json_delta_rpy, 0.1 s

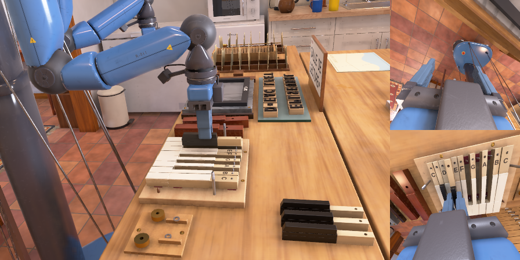R 384 -269 959, 0 0 -100, -35 -94 0, 10. L 300 300 1010, 0 0 -100, 0 -100 0, 94. Base. Camera 267 -950 1294, 12 89 -43, 98 -17 -9

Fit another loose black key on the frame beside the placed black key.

{"right": {"position": {"x": 0.3, "y": 0.2, "z": -2.4}, "grip": 0.08}}
